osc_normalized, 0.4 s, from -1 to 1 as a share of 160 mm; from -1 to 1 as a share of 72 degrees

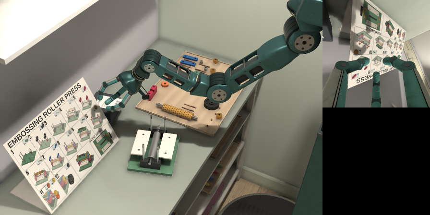R 664 299 219, 51 64 -57, -28 75 60, 38, tips 0 -28 152, 24 14 152, -24 14 152. Base. Camera -133 1345 1303, 36 -67 -65, -88 -48 1

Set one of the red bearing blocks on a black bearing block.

[0.314, -0.285, 0.109, 0.238, 0.011, -0.327, 0.47, 0.000, 0.000, 0.000, 0.000, 0.000, 0.000, 0.000, 0.000, 0.000, 0.000, 0.000, 0.000]
